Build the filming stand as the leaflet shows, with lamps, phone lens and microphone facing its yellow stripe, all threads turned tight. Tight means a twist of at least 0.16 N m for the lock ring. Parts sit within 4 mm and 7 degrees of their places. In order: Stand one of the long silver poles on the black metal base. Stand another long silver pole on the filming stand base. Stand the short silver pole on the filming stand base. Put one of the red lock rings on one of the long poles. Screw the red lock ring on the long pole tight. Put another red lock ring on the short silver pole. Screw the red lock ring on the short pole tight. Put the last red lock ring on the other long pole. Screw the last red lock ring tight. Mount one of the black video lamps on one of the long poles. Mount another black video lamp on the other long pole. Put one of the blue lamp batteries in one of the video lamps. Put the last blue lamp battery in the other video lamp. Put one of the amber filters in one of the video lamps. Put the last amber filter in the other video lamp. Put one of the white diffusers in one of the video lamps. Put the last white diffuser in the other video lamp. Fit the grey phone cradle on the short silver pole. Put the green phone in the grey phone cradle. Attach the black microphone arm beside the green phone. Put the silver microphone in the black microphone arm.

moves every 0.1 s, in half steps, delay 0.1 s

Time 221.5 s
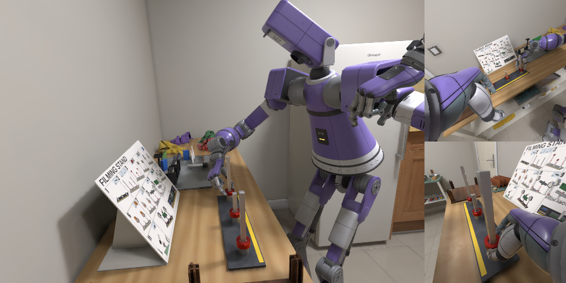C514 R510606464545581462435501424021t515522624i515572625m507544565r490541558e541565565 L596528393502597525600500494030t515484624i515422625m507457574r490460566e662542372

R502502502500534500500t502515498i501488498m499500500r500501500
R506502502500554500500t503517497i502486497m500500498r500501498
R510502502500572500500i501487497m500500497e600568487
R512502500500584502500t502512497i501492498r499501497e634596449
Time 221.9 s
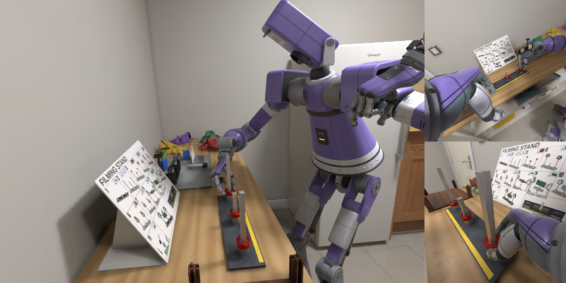C514 R510606464530581450414501449020t515522625i515570625m506544565r490542558e549569568 L596528393502597525600500494030t515484624i515422625m507457574r490460566e662542372

R510502500500592502500t502509498i500494499m500501498e651598409
R510502498500598500500t502506499i501496499r500500499e654586375
R508504498500596500500t501502500i500499500m500500501r501500501e631560362
R508502496502586500500t501500500i500501500r501499502e600534369
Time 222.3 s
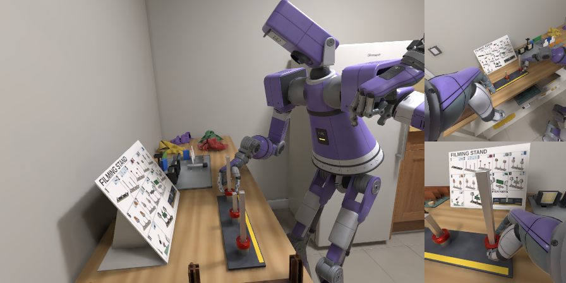C514 R511606465493581441401501513022t514521624i515571625m506545563r490543556e579588552 L596528393502597525600500494030t515484624i515422625m507457574r490460566e662542372

R504500496502544500500t501500500e544512431
R500502498502498500500t501500500i500502500
R496504502502476500500t500499500i500502500
R496500502500470500500t500498500i500503500
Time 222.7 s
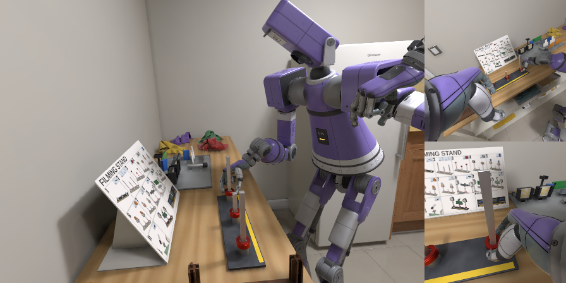C514 R511606464480581445406500535025t515519625i515572625m506544565r491542558e590592537 L596528393502597525600500494030t515484624i515422625m507457574r490460566e662542372

R498498500500470500500t500498500
R498500498500464500500
R494502498500440500500m500499502r500500501
R490502498500414500500i500501500m500499505r500499504
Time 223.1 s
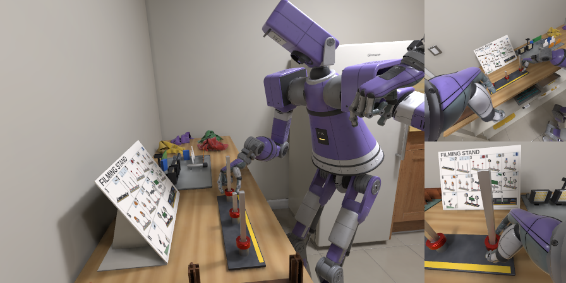C514 R511606464494581442400500510028t515517625i515575625m506544565r491542558e583589547 L596528393502597525600500494030t515484624i515422625m507457574r490460566e662542372

R490498498500408498500t500501500m500500506r500499505
R490498498500412498500m500500506r499499505
R490498498500414498500m500500505r499499504
R490498500500416498500r500499503
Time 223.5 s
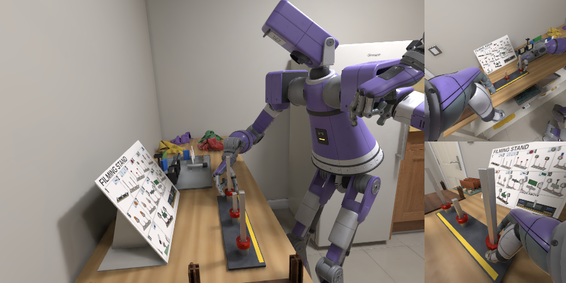C514 R511607464531582451415501448028t515517625i515576625m506544572r490541564e555573566 L596528393502597525600500494030t515484624i515422625m507457574r490460566e662542372

R488498498498416498500e421468461
R492498492498410498500e433496424
R498498486498402498500
R500496486498396500500t500504500i500497501
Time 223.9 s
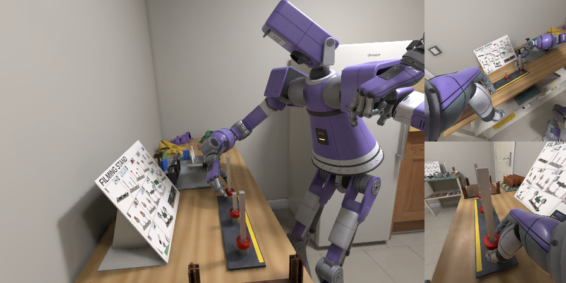C514 R510606464554581478462501408027t515517625i515576625m506543574r490540566e536565559 L596528393502597525600500494030t515484624i515422625m507457574r490460566e662542372

R502496486498396500500t500505500i500496501
R502496490500420500500t500501500i501498500
R500498498502486500500t500508498i501492498m500500499r500500499
R500502508502556500500t500502500i500498500m500500501r499500500
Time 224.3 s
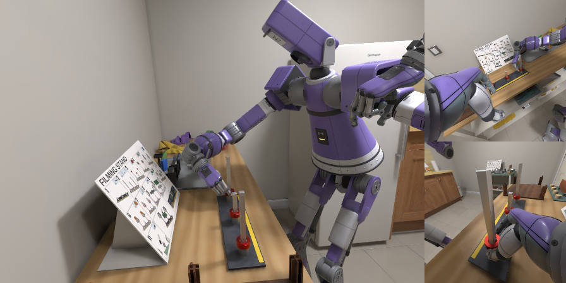C514 R510606463557581513523499403023t515520625i515573626m506543574r490540566e524562534 L596528392502597525600500494030t515484624i515422625m507457574r490460566e662542372

R501504516502594500500t500505499i500495499m499500500
R502502514502604500500t501510499i501488498m500500498r500501498
R504502510500600500500t502516497i503479495m500500497r501500497
R508500508498594500500t502514497i502482496m500500497e573506588
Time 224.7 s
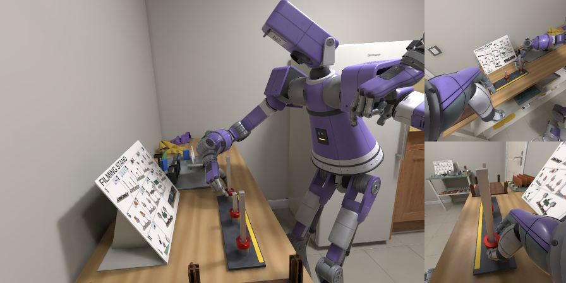C514 R510606464553581477458502409020t514523624i515571625m506543573r490540565e534565555 L596528393502597525600500494030t515484624i515422625m507457574r490460566e662542372

R510500506498590500500t502511498i501488498m500500497r500500497e582524557
R514498502498586500500t501508498i500492498m500500497r500500497e599556519
R512498500498586500500t501505499i500494499m500500497e629590476
R512500500498590500500t503504500i501496499m500500497r500500497e650604435
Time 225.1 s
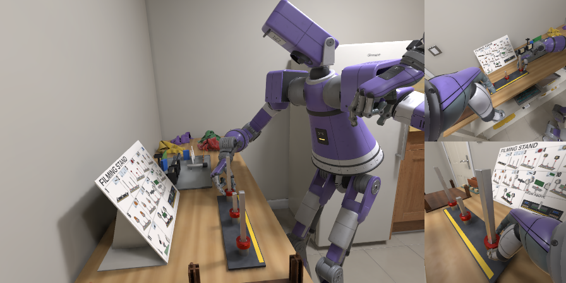C514 R510606465529581450413501452020t513522624i515571625m506543569r490540561e551570567 L596528393502597525600500494030t515484624i515422625m507457574r490460566e662542372

R510500500500598502500t504503500i501497499m500501498r500501499
R510502498500602502500t502502500i500498500e652578367
R510500496500600500500t500501500i500499500m500500501r500500501e627552358
R506500498500568500500t498500499i499501500m500499502
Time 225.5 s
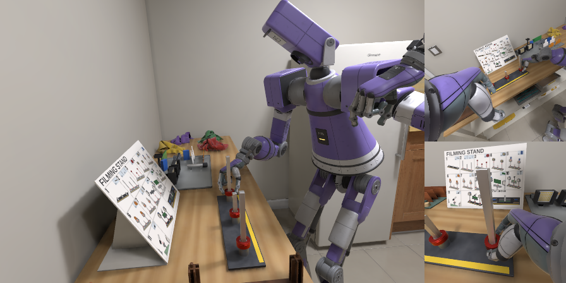C514 R511606464490581442402501518022t514520624i515571625m506544566r490541559e581589549 L596528393502597525600500494030t515484624i515422625m507457574r490460566e662542372

R498500500500498502500t499499500i500501500r500499501
R492502502500438502500t500499500i500502500
R488498502500408500500t500498500i500502500
R490496498500402500500t500497500i500503500e344418627
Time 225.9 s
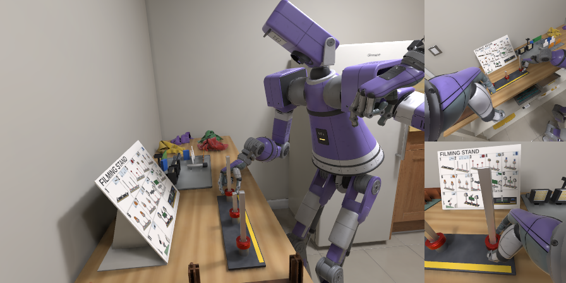C514 R511607464496581442400500507024t513519624i515573625m506543568r490540560e584590546 L596528393502597525600500494030t515484624i515422625m507457574r490460566e662542372

R490496498500408500500e347402597
R490498498500414498500t501499500i500502500m500500501r500500501e364402559
R490498498500416498500t501501500m500500503r500500503e383418520
R488498498498414498500t502501500m500500504r500500504e403444483
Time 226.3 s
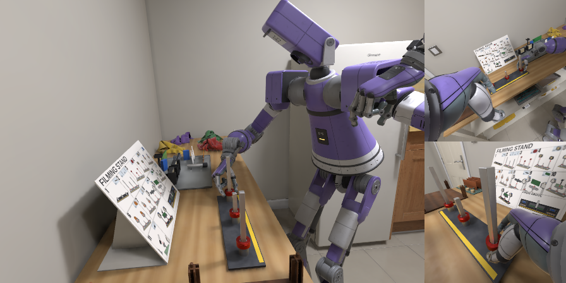C514 R511607464533582452417501444028t513517624i515576625m506543569r490540561e553572567 L596528393501597525600500494030t515484624i515422625m507457574r490460566e662542372

R490498496498414498500m500500504r500500504e422476451
R492496490498408498500e429496416
R498498488498400498500m500500502
R498494486498396500500t500505500i500495500r500500501
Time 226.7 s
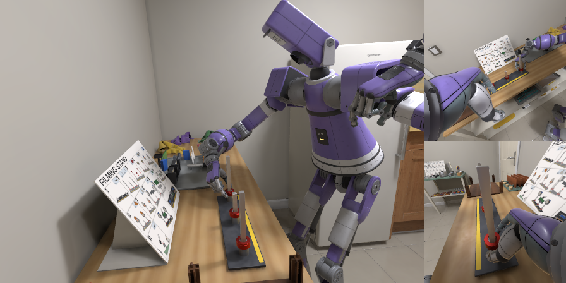C514 R510607464555581481467501406028t515517624i515577625m506543573r490540565e536566558 L596528393502597525600500494030t515484624i515422625m507457574r490460566e662542372

R500494486500398500500
R502496490500422500500t500501500i500498500
R502496496500460500500t501506499i501493499m500501499r500500499
R502498500502488500500t501513497i502486497m500500497r500500497
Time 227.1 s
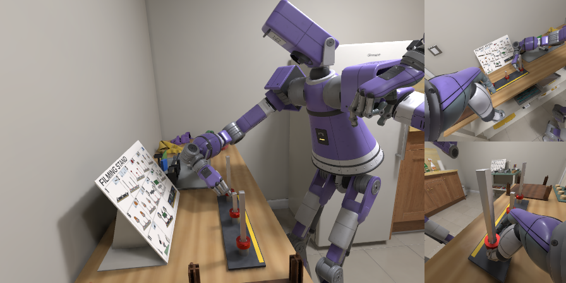C514 R510606463556581517529499404023t515521624i515574626m506543574r490540566e523562532 L596528392502597525600500494030t515484624i515422625m507457574r490460566e662542372

Rt502521495i503478494m500500497
R500500500t502517496i503480495m500500497r500500497
R498500502500516500500t502515497i502482496m500500497r500500497
R498500506500552500500t502513497i502484496m500500497r500500497
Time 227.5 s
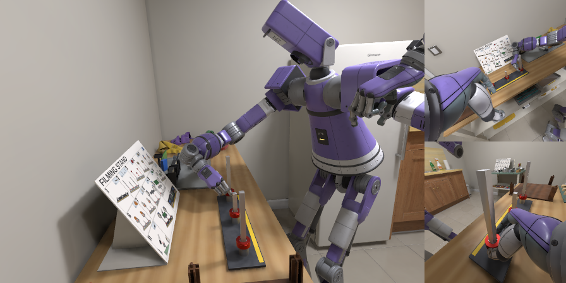C514 R510606463556581518530500405019t515523624i515571625m506543570r490540562e522562529 L596528393502597525600500494030t515484624i515422625m507457574r490460566e662542372

R498502510502584502500t501512498i501486497m500500497r500500497
R498502514502602502500t501510498i501489498m500500497r500501497
R500502512498594500500t501509498i501491498m500500497e562502624
R502500508498564500500t500507499i501492499m500500497r500501498e543494581
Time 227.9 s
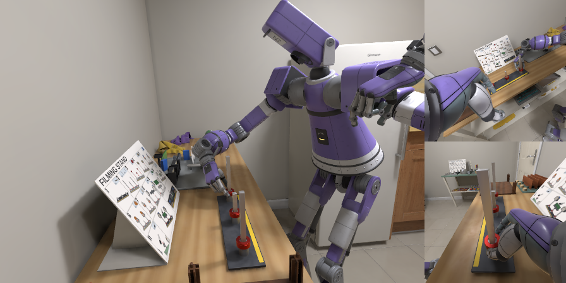C514 R510606464556581484471501404020t515523624i515571625m506543566r490541559e531566550 L596528393501597525600500494030t515484624i515422625m507457574r490460566e662542372

R502500504498542498500t500506499i501493499m500501498r500501498
R500500502498534498500
R502500504500530500500t501506499i500494499r499501500e525504525
R502500502500528500500t501506499i500495499e531512519
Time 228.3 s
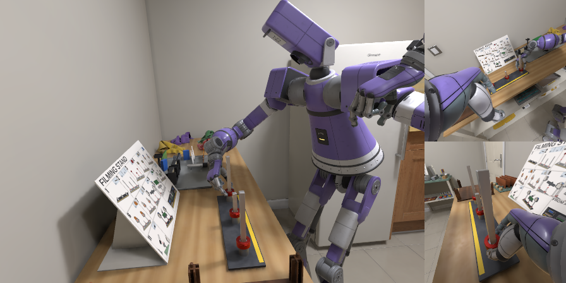C514 R510606464549581467443501418021t515522624i516571625m506544564r490542556e539565563 L596528393502597525600500494030t515484624i515422625m507457574r490460566e662542372

R502502502500530500500t501505499m500500501r500500501
R502502502500530500500i500495499m500500502r500500501
R504502504500538500500t501507499r500500502e539518515
R506502504500558500500t501508499i501494499r500500501
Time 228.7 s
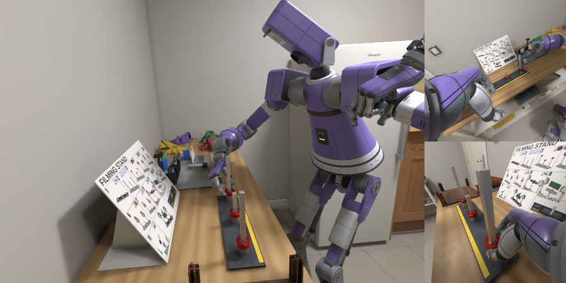C514 R510606464540581457426501433022t515521624i515571625m506544565r490542558e544566566 L596528393502597525600500494030t515484624i515422625m507457574r490460566e662542372

R510502502500574500500t501509499i501493499m500500499e607574478
R510502502500586500500r500500498e638598441
R510502500500594500500m500500498r500501498
R510502500502600500500t501505499i500496499m500500499r500500499
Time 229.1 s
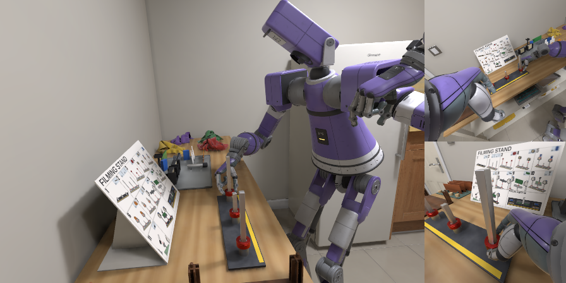C514 R511606464512581442402501481021t515521624i516571625m506544565r490542557e564580563 L596528393502597525600500494030t515484624i515422625m507457574r490460566e662542372

R508502498502598500500t500501500i500499500m500500501r500500501e629554358
R506502498502574500500t500500499i500501500e582528389
R500502498502504502500t500500499i500503500
R494502498502450500500t501500500i500503500r500500501
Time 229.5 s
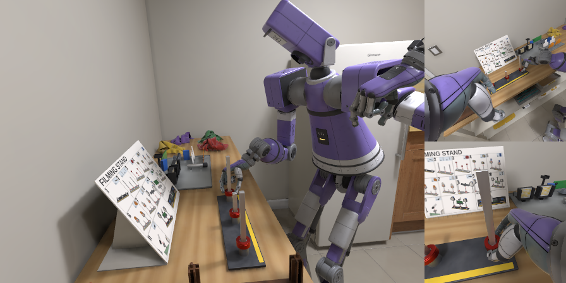C514 R511606464479581445407501537024t514519624i515572626m506544565r490542558e590592538 L596528392502597525600500494030t515484624i515422625m507457574r490460566e662542372

R492500502500440500500t500498500i500503500e419470593
R494500500500456500500t500498500i500503500e434470570
R498500498500462500500t500499500
R498500498500464498500
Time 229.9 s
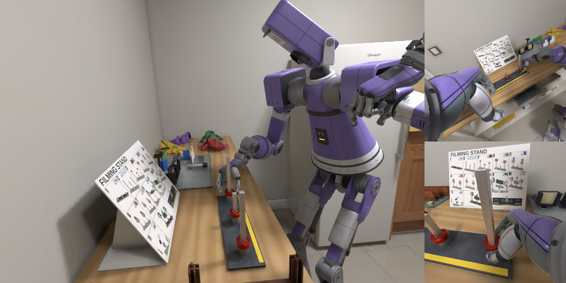C514 R510606464499581441400500501028t514517624i515575625m506544565r490542559e578587553 L596528393501597525600500494030t515484624i515422625m507457574r490460566e662542372

R496500500500466498500t500501500m500500501r500499501
R496500500500464500500m500499505r500498504
R496502496500452500500m500500506r500499505
R496500494500432500500m500500506r500499505
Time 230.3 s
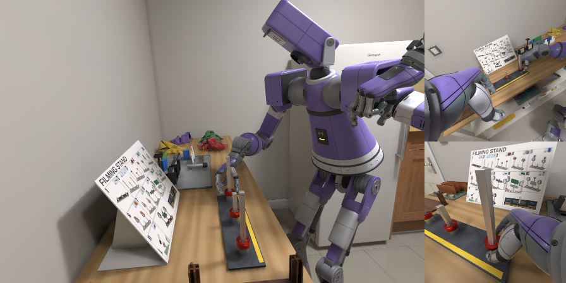C514 R511606464515581443403500475028t514517624i515576625m506544568r490541561e566581562 L596528393502597525600500494030t515484624i515422625m507457574r490460566e662542372

R492500496500420498500m500500504
R488500500500418498500t501500500r500500502e396432499
R488498498500416498500e421468463
R494498492500412500500m500500501
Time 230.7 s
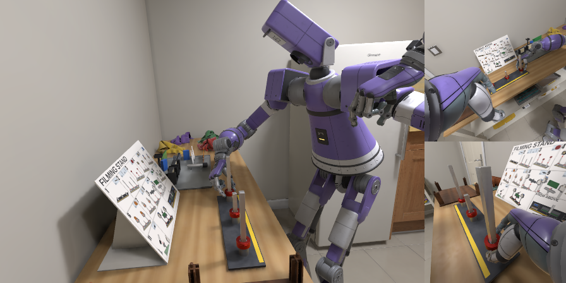C514 R510607464543581461431501427027t515517624i515576625m506543573r490540565e544566567 L596528393502597525600500494030t515484624i515422625m507457574r490460566e662542372

R496496488498402500500r500500501
R498498486498396498500t500502500i500498500
R500494486498396498500t500505500i500495500
R502496490500412500500
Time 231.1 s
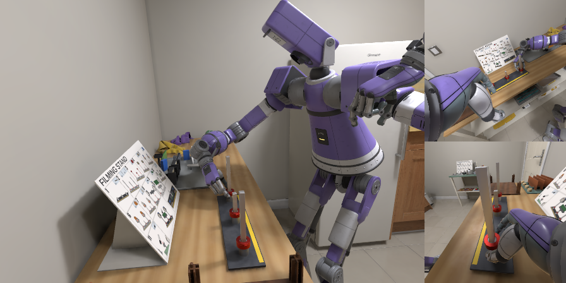C514 R510607464559581498496500400026t515518624i515575625m506543574r490541566e530565548 L596528393502597525600500494030t515484624i515422625m507457574r490460566e662542372

R502498498502474500500t500500501i500499500
R500500506502544500500t500505500i500493499m500500499r500500499
R500502514502588500500t501514497i501486497m500500497r500500497
R502500514500602500500t502521494i503479494
